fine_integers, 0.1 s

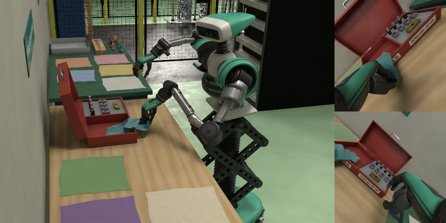R 418 -292 199, 24 3 -97, 96 17 24, 36, tips 15 21 124, 24 72 125, 6 73 125, -10 40 66, -21 39 60. L 441 27 63, 0 0 -100, -98 22 0, 0, tips 14 -40 125, 24 -50 126, 7 -51 126, -10 -43 56, -22 -42 51. Base. Camera 859 1841 951, -25 -88 -41, -96 26 2
41754,-29199,19883,19101,22707,2718,3596,1488,2138,12425,2399,7212,12542,600,7256,12524,-981,3988,6619,-2143,3880,5962,44087,2744,6308,19652,-24473,56,0,1435,-4049,12485,2409,-4962,12554,652,-5083,12578,-1011,-4262,5567,-2191,-4171,5078,0,0,0

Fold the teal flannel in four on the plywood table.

41757,-29194,19879,19098,22707,2715,3579,1499,2116,12426,2396,7245,12540,598,7262,12520,-986,4001,6563,-2083,3860,5922,43904,2892,6263,19493,-24598,56,0,1983,-7762,10517,1770,-3238,11676,403,-3262,11496,-1062,-4221,5599,-2153,-4170,5082,0,-1,1
